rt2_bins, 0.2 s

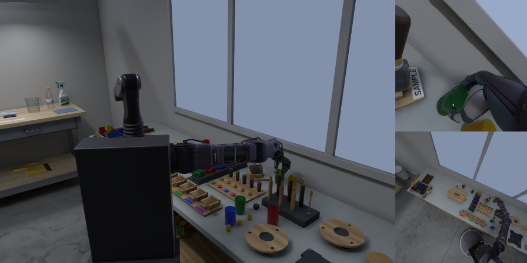R 485 -651 64, 0 0 -100, 55 -84 0, 41, tips 13 13 104, 20 66 105, 5 66 105, -8 33 53, -18 33 48. Base. Camera -824 -162 732, 95 -5 -31, -6 -100 -2

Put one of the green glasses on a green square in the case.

0 128 128 128 128 128 128 173 128 128 128 128 127 128 128 127 128 128 128 127 128 128 126 128 128 128
